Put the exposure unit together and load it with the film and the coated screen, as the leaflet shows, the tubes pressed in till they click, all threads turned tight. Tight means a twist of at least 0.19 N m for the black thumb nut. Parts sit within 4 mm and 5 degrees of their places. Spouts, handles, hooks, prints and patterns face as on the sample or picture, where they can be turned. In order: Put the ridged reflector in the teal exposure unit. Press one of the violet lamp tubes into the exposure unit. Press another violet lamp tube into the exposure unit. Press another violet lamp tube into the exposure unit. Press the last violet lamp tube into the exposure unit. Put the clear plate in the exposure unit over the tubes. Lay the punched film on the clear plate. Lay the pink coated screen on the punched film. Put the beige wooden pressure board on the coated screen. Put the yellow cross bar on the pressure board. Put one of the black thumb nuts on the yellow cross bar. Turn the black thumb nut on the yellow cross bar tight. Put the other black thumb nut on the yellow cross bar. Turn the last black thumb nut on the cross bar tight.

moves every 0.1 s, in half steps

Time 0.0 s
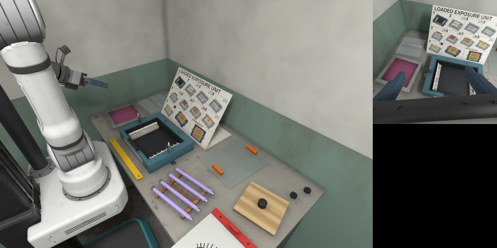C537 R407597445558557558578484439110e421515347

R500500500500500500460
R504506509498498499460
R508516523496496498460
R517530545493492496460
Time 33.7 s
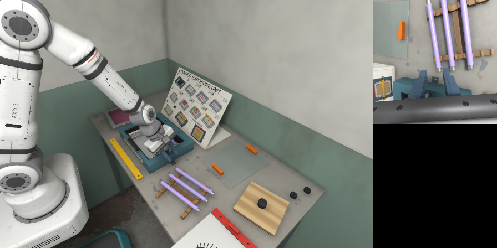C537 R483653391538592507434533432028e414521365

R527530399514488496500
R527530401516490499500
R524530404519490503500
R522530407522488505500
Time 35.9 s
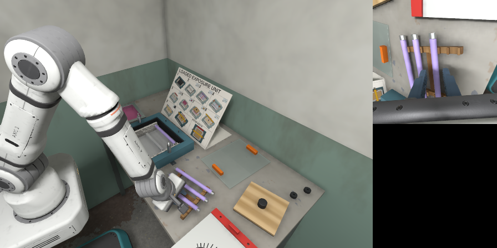C537 R491670359532587537443549434028e437532341

R488550544
R490538536
R491526525
R493516517
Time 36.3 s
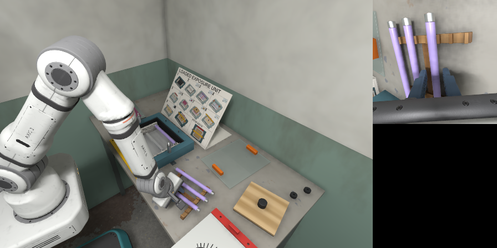C537 R489678367532587537443548434028e443538346

R498508508
hold
R500500500
R500500500500500500471
hold
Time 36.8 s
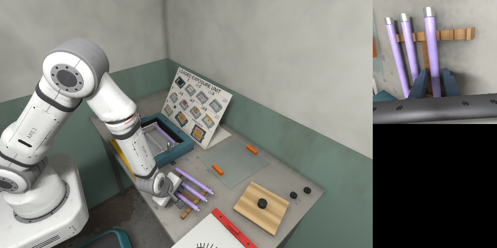C537 R488679368532587537443549434028e444538347

hold
hold
hold
hold
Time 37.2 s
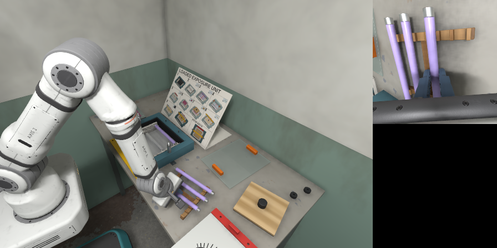C537 R488679368532587537443549434014e444538347

hold
hold
R500482500
R498462504
R490440524493500496500
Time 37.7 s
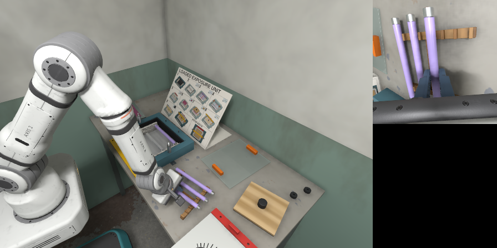C537 R488674368532588536443548434014e441536347

R483430550486500493500
R475428573480500491500
R470436582480500491500
R469442588482500495500
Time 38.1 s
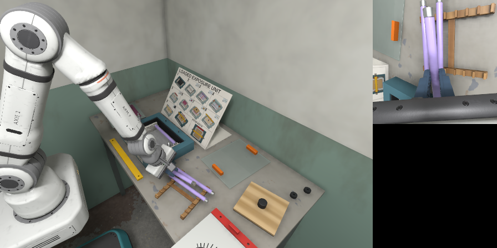C537 R483660383537590523446542427014e424524358

R468450594483502498500
R469456597487504500500
R467464600487504502500
R466470602489506508500
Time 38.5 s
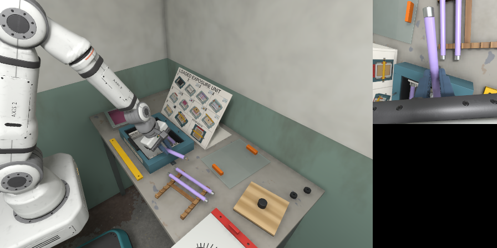C537 R477651404537592512443533425014e411520368

R465478604492508511500
R464486606493512514500
R462492606494514520500
R457498606493516526500
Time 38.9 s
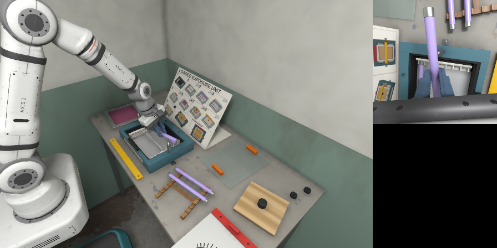C537 R469648426527596504433521429014e409522378

R456500604496516529500
R458502600497518530500
R462504589497516530500
R472506566500512525500
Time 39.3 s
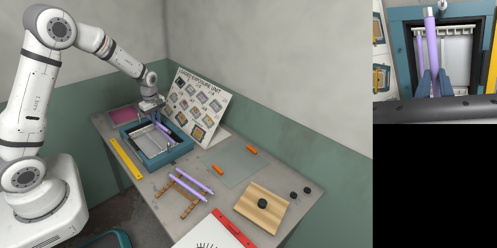C537 R461649446505600499422504437014e412529391

R482504543501508516500
R492500519500504509500
R497500505501502503500
hold
